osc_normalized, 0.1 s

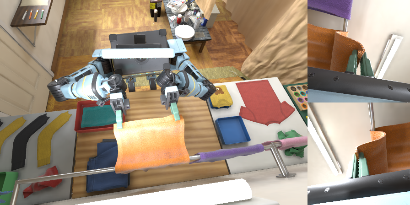R 599 -138 1290, 99 0 10, 10 0 -99, 3. L 603 86 1288, 100 0 10, -10 0 100, 10. Base. Camera 777 -49 1835, -42 9 -90, 17 98 2

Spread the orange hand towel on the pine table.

[0.002, -0.003, 0.109, 0.006, 0.027, 0.000, 1.00, 0.007, 0.002, 0.104, -0.001, 0.020, -0.002, 0.90, 0.000, 0.000, 0.000]
